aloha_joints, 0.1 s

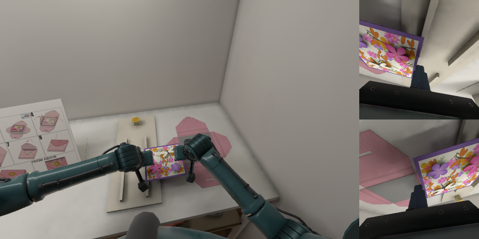R joints 17 10 -30 97 5 -78 33, 510 -108 62, 50 7 -86, 0 100 8, 0. L joints 55 26 -87 94 29 -67 80, 508 64 62, 50 -7 -86, -1 100 -8, 0. Torso joints 493. Base. Head -10 42. Camera 112 -14 627, 73 -13 -67, -17 -98 0
[0.967, 0.454, -1.526, 1.635, 0.502, -1.175, 1.397, 0.00, 0.292, 0.177, -0.529, 1.689, 0.091, -1.364, 0.573, 0.00, 0.493, 0.000, 0.000, 0.000, -0.175, 0.734]

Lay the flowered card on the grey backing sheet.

[0.991, 0.270, -1.509, 1.441, 0.529, -1.174, 1.373, 0.00, 0.331, 0.254, -0.458, 1.633, 0.216, -1.309, 0.479, 0.00, 0.493, 0.000, 0.000, 0.000, -0.173, 0.732]
